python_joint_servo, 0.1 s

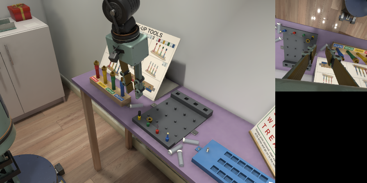R joints 44 35 122 25 18 107, 538 -430 124, 16 3 -99, -9 100 1, 39. Torso joints 146. Camera 73 -961 637, 54 59 -59, 74 -67 1
arm.servo_j([0.771, 0.611, 2.138, 0.440, 0.322, 1.866])
arm.gripper.move(0.039)
torso.move(0.146)

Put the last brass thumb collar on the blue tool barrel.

arm.servo_j([0.819, 0.677, 2.103, 0.660, 0.269, 1.651])
